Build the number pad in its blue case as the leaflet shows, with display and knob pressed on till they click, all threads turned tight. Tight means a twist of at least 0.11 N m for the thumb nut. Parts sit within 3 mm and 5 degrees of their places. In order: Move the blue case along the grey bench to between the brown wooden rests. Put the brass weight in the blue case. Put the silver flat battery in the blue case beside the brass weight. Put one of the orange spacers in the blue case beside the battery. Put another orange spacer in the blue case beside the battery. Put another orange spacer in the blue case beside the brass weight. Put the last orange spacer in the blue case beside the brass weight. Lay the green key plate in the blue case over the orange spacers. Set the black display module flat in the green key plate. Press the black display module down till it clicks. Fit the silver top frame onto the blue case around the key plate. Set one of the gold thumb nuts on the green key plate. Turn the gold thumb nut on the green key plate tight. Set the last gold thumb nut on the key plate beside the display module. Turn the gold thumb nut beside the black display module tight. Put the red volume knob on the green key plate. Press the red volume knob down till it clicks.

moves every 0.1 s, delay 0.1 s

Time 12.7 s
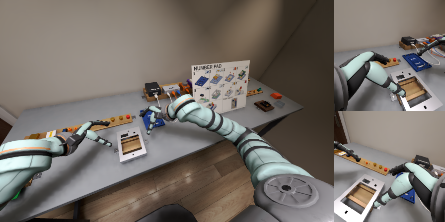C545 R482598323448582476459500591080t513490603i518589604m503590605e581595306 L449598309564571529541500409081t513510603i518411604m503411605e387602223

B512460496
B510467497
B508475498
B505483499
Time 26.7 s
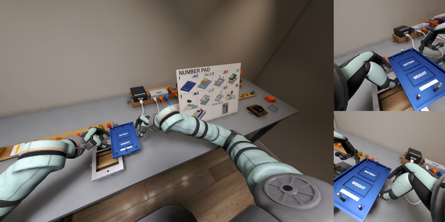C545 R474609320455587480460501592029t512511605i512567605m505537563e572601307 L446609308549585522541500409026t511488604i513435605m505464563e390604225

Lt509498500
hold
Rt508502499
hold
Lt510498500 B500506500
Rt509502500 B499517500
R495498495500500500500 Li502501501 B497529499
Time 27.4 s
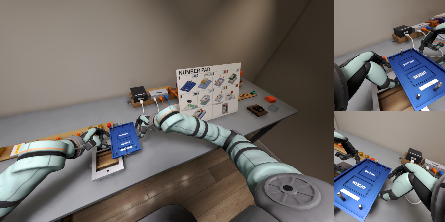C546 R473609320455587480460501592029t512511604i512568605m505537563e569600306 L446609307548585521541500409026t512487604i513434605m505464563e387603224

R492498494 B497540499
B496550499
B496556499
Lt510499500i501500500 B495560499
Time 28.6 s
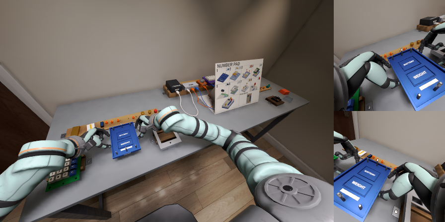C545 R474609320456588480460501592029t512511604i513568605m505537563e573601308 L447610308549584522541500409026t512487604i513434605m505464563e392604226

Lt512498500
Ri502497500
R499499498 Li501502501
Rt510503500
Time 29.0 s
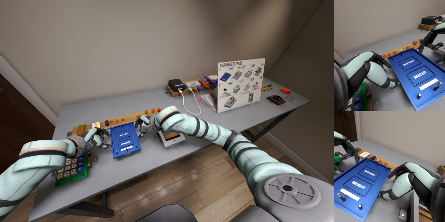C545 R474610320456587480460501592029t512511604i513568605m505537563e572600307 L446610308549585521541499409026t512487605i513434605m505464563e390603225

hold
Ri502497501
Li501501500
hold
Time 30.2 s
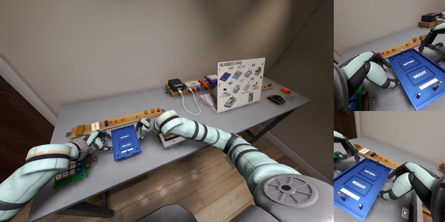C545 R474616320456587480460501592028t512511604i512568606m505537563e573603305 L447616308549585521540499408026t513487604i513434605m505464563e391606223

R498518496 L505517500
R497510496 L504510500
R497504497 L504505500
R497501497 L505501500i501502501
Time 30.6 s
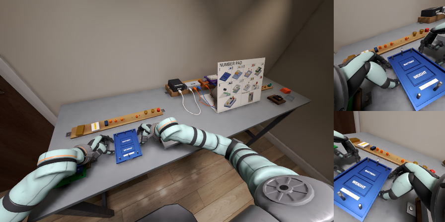C545 R474623320456587480460501592029t513511604i512568605m505537563e575607300 L447623308549585520539499408026t512487604i513434605m505464563e393609219

R497500497 L505500500
hold
Rt511503500i503497500 Lt513498500
L504499500500500499500i500501500
hold
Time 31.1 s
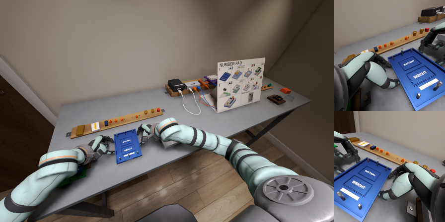C545 R475624320456587480460501592029t513510605i513568605m505537563e575607300 L447624308549585521539500408025t512487604i513435606m505464563e393610219

Ri502497501 Li500500499
L505499500e499497504
Rt510503500 Le489486508
Le482477511
Li501501500e482473512
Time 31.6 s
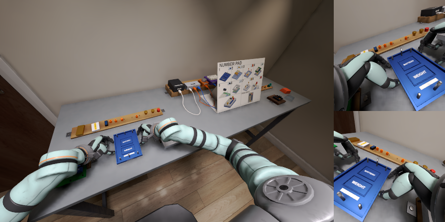C545 R475624320456587480460501592028t513511605i513568606m505537563e575607301 L447624308549585520539500408026t512487604i512434605m505464563e388603221

Le489481509
hold
Li502501500
hold
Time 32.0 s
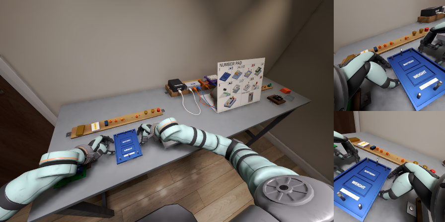C545 R475624320456587480460501592028t513511605i513568606m505537563e575607300 L447624308549585520539499408026t513487604i513434605m505464563e385598223

Lt512497500
Rt510501500i501498500 Lt512499500i502499501
R498499497t510498500i501501500 L503498499t512502500i502496501
R501499498t510497500 L500498498i502495501
R503498499i501503499 L499497498t511504500i501495500
R504495500t508497499 L498495498i499498500
R504488499500500501500t506497500i499503500 L498489498t506502500
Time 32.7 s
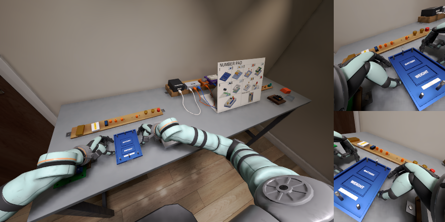C545 R476623320455587479460501592032t516509605i514569605m505537563e576607300 L446623307549585520539499408030t518490605i514430606m505464563e384597221

R504480498499500502500t504498499 L498482499501497500500t504502500i499501500
R514477492495496510500t501498500 L491481502502488499500t501502500
R527478486490492518500t495500500 L481487505503479498500t494500500
R533481484489491521500t493500500 L477492506504474499500t491499500
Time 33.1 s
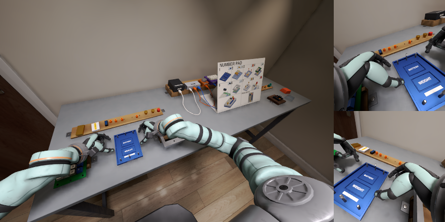C545 R479617319450583475458501591035t521506604i513572605m505537563e581604300 L444618308548584526546500411032t522492605i513430606m505464563e384596222

R530485485490491520500t494501500 L476495506504473499500e511514502
R521490489492494515500t496501500 L475496507504472498500e513515504
R512493494495497510500 L475497507504472498500e517518506
R506496497498498505500t499500500 L474497508504472499500e521519509
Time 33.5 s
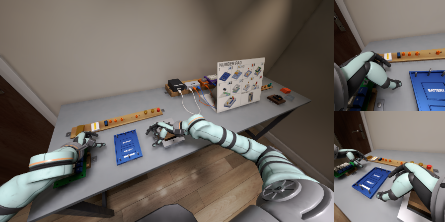C545 R489610312434562458447501585035t514507604i513572606m505537563e600600289 L432615312536580547577503437031t514491605i513430606m505464563e387602222

R503498498499499502500 L475497508505471499500e528523510
R502498499499499501500 L476497508505471499500e541531510
L476497507504472499500e552534511
L476497507504472499500e556529514
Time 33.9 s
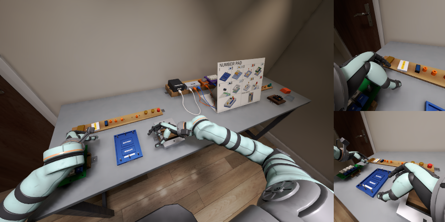C545 R492609312432558455445501583034t513507604i513572606m505537563e603599287 L419614317511576564598503479031t513491605i513430606m505464563e406616227

R500498498 L476497508504472499500e554519518
L478498507504474500500e543509519
L482499506503477500500e530501518
L488498504502484500500e518498515
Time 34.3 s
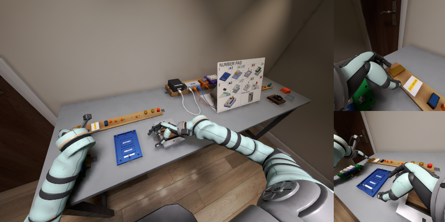C545 R492609311432558455445501583034t513507604i513572606m505537563e603598287 L408613320487572568598501518031t513491605i513430606m505464563e424621234

L492498502502491500500
L495498500501495500500
L497498500501497500500
hold
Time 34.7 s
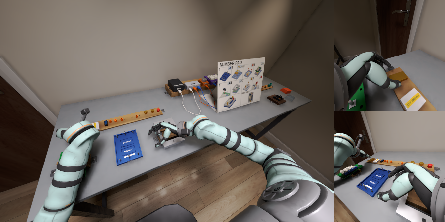C545 R492609311432558455445501583034t513507604i513572606m505537563e603598287 L405613321478571567595500531031t513491605i513430606m505464563e427621237

hold
hold
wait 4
L498505502t499497500i499503500
L497512506t500499500i499500500m500500499
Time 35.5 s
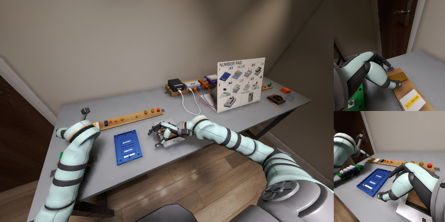C545 R492609311432558455445501583034t513507604i513572606m505537563e603598287 L405613322478571567595500532031t513491605i513430606m505464563e427621237

L497515508i500501500
L496514508t500499500i500501500
R499498499 L497510506500500500500
L498505503
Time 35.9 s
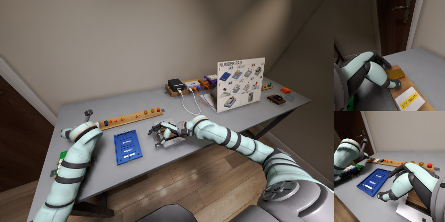C545 R492609311432558455445501583034t513507604i513572606m505537563e603598287 L403620325477571567595500532029t513490605i513432606m505463562e425620237

L499502500
L500501499i500502500
Li500501500m500500501
hold
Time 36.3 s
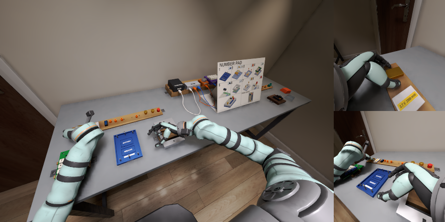C545 R492609311432558455445501583034t513507604i513572606m505537563e603598287 L403622327477571567595500532028t513489605i513433606m505463562e425620237

hold
L499499500t500495500i500506500
Lt500490500
Lt500488500i500506500
Lt499495499i500507499
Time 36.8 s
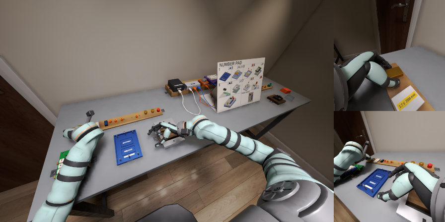C545 R491609311432558455445501583034t513507604i513572606m505537563e603598287 L403622327477571567595500532018t513481605i513439606m505464563e424620237

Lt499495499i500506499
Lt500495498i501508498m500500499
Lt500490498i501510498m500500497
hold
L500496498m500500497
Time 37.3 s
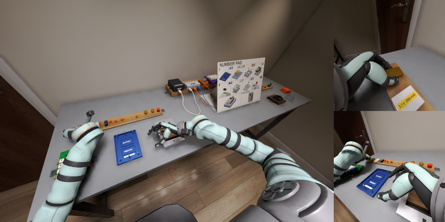C545 R491609311432558455445501583034t513507604i513572606m505537563e603598287 L403622327477571567595500532013t513479604i513443605m505463561e425620237

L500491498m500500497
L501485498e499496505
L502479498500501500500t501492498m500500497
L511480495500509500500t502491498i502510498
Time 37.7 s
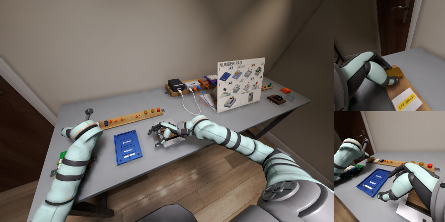C545 R492609311432558455445501583034t513507604i513572606m505537563e603598287 L403617326478571567595500531013t512478604i512442605m505463557e425619238

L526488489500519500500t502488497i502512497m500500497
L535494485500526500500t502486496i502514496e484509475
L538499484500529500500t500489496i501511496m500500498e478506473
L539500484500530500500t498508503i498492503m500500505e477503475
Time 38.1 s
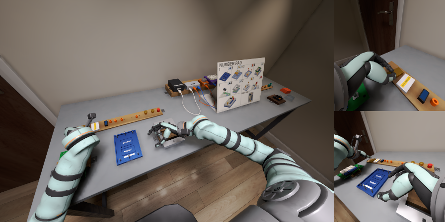C545 R491609311432557455445501583034t513507604i513572606m505537563e603598287 L418614322502571571600500496000t514466601i515456602m505463554e419622229

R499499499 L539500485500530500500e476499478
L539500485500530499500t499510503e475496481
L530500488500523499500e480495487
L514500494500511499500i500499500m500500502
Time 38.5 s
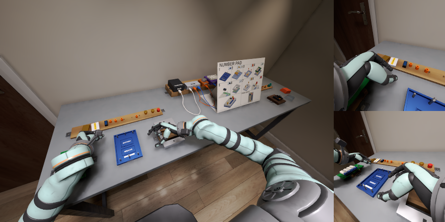C545 R491609312432558455445501583034t513507604i513572606m505537563e603599288 L435614316530571564590501457009t512476604i513445606m506464559e410621222

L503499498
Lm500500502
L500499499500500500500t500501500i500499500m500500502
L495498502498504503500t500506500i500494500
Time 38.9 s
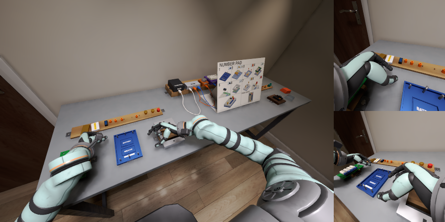C545 R491609311432558455445501583034t513507604i513572606m505537563e603599287 L436614315532570563589500455009t513476604i513445606m506464561e410621221

L488498505495510507500t500512500i500488500
L480498509491515510500t500516500i500484500
L475497512489520513500t500518500i500482500
L473497513488522515500t500515500i500486500
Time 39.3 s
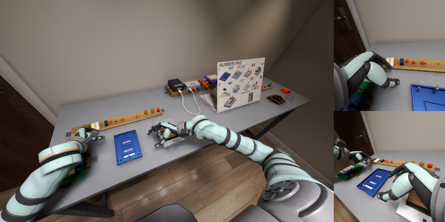C545 R491609312432558455445501583034t513507604i513572606m505537563e603599287 L428614319532582547577506436032t512491605i513429606m506464562e398612224

L472497513488522515500t500509500
L473496513488522515500
L474496513488522515500
L475497512488521514500
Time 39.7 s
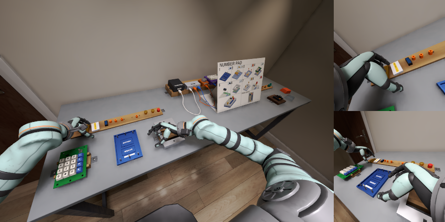C545 R491609311432558455445501583034t513507604i513572606m505537563e603599287 L417614324525594523553507415045t512500605i513421606m506464562e389600229

L478498511489519513500
L484498508493514509500
L491498504496509506500
L495498501498505503500
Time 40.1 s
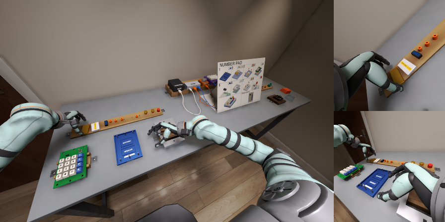C545 R492609311432558455445501583034t513507604i513572606m505537563e603599287 L408614328512599504528501404046t512500605i513421606m506464562e385589235

L498498500499502502500
L499498500
hold
L500499499500500500500
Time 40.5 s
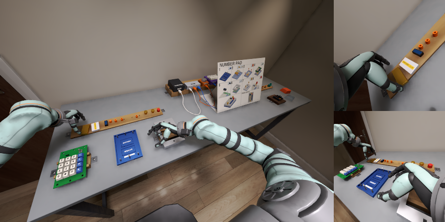C545 R492609311432558455445501583034t513507604i513572606m505537563e603599287 L407614328510599503526500403046t512500605i513421606m506464562e385589236

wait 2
L502506499
L503514499
L502515499
L501511499
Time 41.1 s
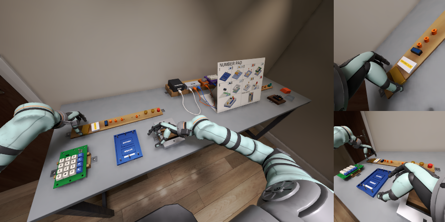C545 R492609311432558455445501583034t513507604i513572606m505537563e603599287 L408618328510599503526500404046t512500605i513421606m506464562e386591235

L501506499
L501502499
L500500499
hold
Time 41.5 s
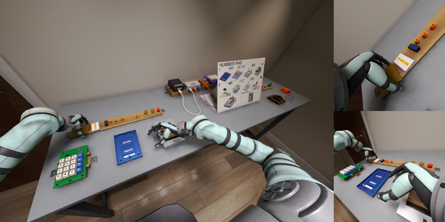C545 R492609311432558455445501583034t513507604i513572606m505537563e603599287 L408621328510599503526500404046t512500605i513421606m506464562e387592235

L500499499
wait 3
Lt500495500i500503500
Lt500489500i500509500
Li500510500
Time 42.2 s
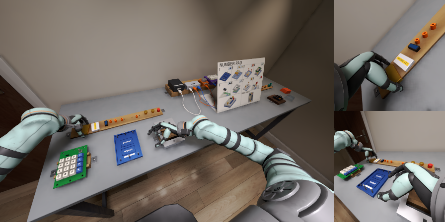C545 R492609311432558455445501583034t513507604i513572606m505537563e603599287 L408621328510599503526500404040t512496605i513424606m506464562e387592235

Lt500497500
Lt500502500i500498500
Lt501495500i501505500m500500499
Lt501485499i501513499m500500497
Lt501479498i501520498
L500496499m500500497
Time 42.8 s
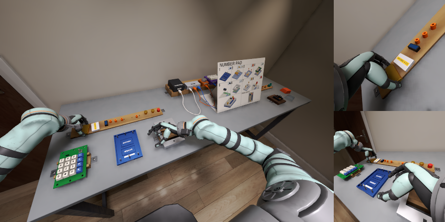C545 R492609311432558455445501583034t513507604i513572606m505537563e603599287 L408622328510599503526500404032t513491605i513430606m506464561e387592235

L500491499t501479497i502521497m500500497
L501485498
L503480498500501500500m500500497
L511480495500508500500
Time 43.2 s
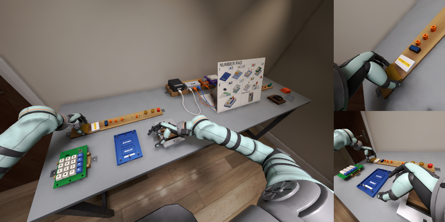C545 R492609311432558455445501583034t513507604i513572606m505537563e603598287 L409619328510599503526500404031t513491605i513430606m506464558e386591235

L525487489500519500500
L535494485500526500500m500500498
L539497484500528500500
L540499483500529500500
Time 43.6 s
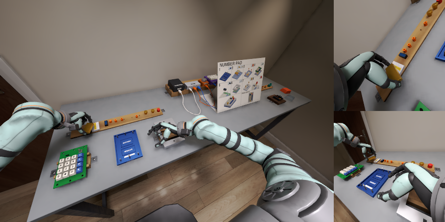C545 R492609311432558455445501583034t513507604i513572606m505537563e603599287 L420613323510600500497500400031t513491605i513430606m506464555e385589235

L539499483499529499500m500499498
L539499484499529499500
L540499484500529499500
L540499484500529499500
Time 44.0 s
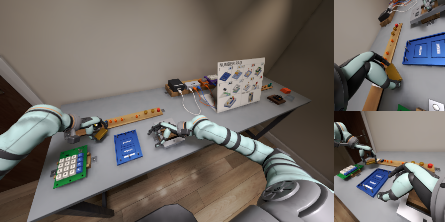C545 R492609311432558455445501583034t513507604i513572606m505537563e603599287 L437614317509599495455500411032t513491605i513430606m506463553e387590238

L539499483500529500500
L540499483500529500500
L540499484500529499500e518504519
L535503485499526499500e519506517
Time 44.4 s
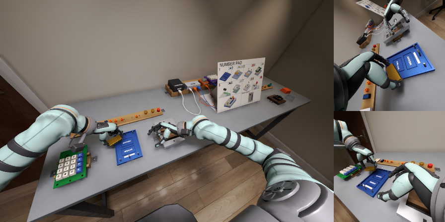C545 R491609311432558455445501583034t513507604i513572606m505537563e603599287 L452614310506600492425500434032t513491605i513430606m506463553e391591242

L527508488500520500500
L516510492500512500500
L507509496500505500500
L501507498
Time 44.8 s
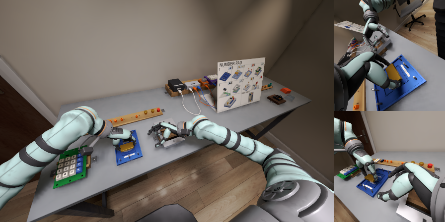C545 R491609311432558455445501583034t513507604i513572606m505537563e603599287 L464618305504599490408500461032t513491605i513430606m506463553e398594247

L499503499500500499500
L500500499
L500499499
hold
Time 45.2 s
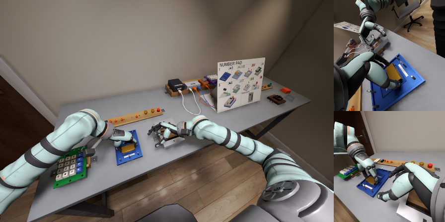C545 R491609311432558455445501583034t513507604i513572606m505537563e603599287 L465620306504599490408500461032t513491605i513430606m506463553e398595247

L499499499
hold
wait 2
L500498498
L500499498501500501500
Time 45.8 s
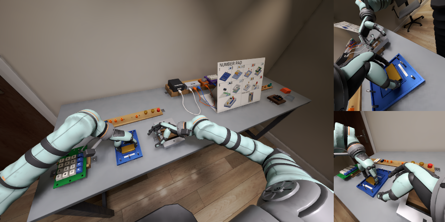C545 R491609311432558455445501583034t513507604i513572606m505537563e603599287 L465620306504599490408500461032t513491605i513430606m506463553e398595247

L500499498
L499499497t502479496
L499499498500499500500
hold
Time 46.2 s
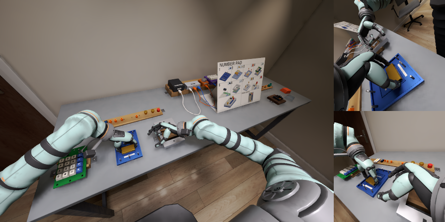C545 R491609311432558455445501583034t513507604i513572606m505537563e603599287 L464621305504600491408500461032t513491605i513430606m506463553e398596246

hold
L500499498500500501500
L500501498
L500501499
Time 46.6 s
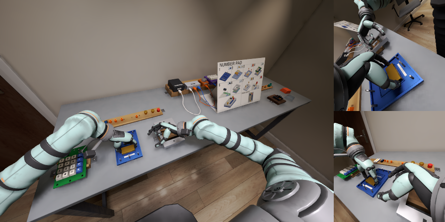C545 R491609311432558455445501583034t513507604i513572606m505537563e603599287 L464621305503600491408499460032t513491604i513430606m506463553e398596246

L500500499
L500500499
hold
hold
